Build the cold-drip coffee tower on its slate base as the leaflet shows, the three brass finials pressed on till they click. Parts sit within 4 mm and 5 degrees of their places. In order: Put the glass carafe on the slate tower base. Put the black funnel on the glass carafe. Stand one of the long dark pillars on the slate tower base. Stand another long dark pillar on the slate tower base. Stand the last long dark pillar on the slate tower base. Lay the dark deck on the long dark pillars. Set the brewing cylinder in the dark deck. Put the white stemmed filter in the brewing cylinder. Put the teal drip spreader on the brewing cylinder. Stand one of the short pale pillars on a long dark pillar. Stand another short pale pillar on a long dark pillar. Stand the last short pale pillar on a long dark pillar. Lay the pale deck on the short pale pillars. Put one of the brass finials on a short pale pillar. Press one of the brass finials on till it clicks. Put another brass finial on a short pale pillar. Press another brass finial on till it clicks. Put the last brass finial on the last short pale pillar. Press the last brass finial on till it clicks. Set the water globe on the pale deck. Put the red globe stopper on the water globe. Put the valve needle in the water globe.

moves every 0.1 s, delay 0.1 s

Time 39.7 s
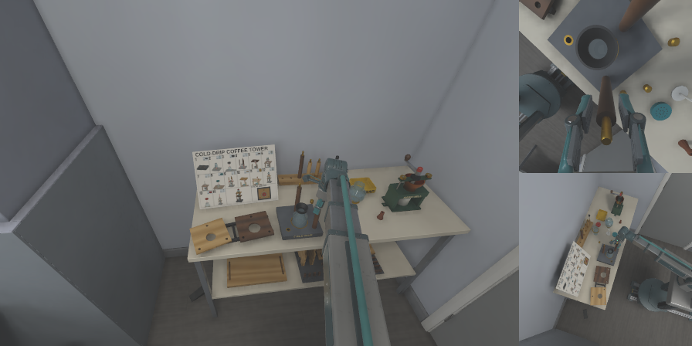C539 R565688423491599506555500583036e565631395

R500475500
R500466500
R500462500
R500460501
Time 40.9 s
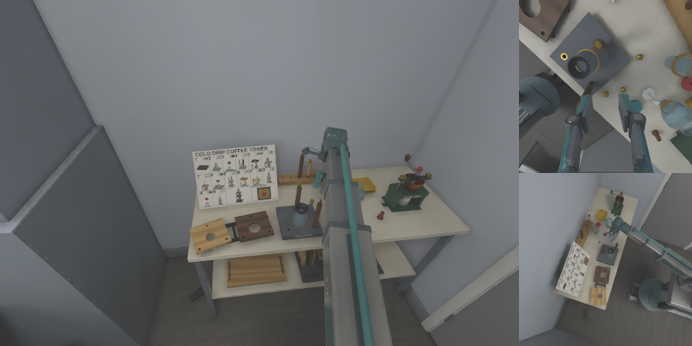C539 R563665442491599506555500583036e564611414

R497499562
R496500562
R496500562
R496499562
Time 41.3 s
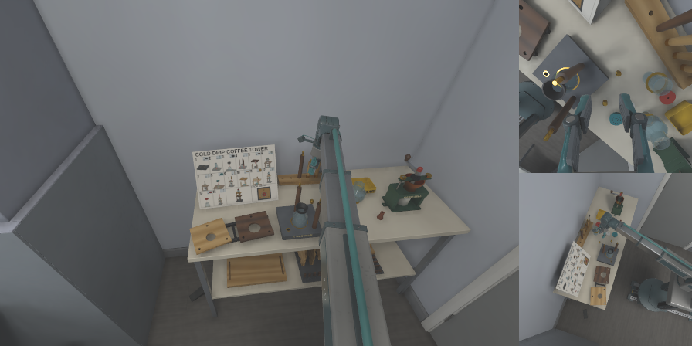C539 R562665464491599505555500583039e564610437

R497499562
R497499563
R496499563
R496499562
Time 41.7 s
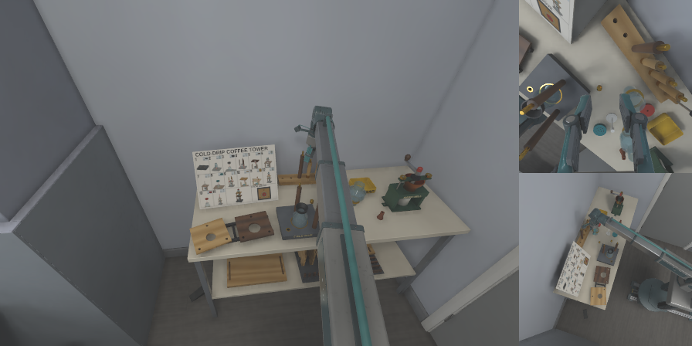C539 R561664487491599505555500583039e563610459

R496500557
R497503548
R498508535
R499514521
